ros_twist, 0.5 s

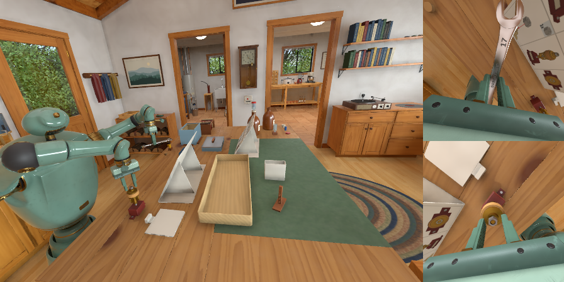R 506 -8 154, 0 0 -100, -60 -80 0, 33. L 442 366 230, 0 0 -100, 68 -73 0, 16. Base. Camera 1072 -623 630, -22 91 -36, 98 20 -8

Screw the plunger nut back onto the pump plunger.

right_twist: {linear: {x: 0.001, y: 0.001, z: 0.000}, angular: {x: 0.00, y: 0.00, z: 2.20}}
right_gripper: {position: 0.033}
left_twist: {linear: {x: 0.000, y: 0.000, z: 0.000}, angular: {x: 0.00, y: 0.00, z: 0.00}}
left_gripper: {position: 0.000}
cmd_vel: {linear: {x: 0.000, y: 0.000}, angular: {z: 0.000}}
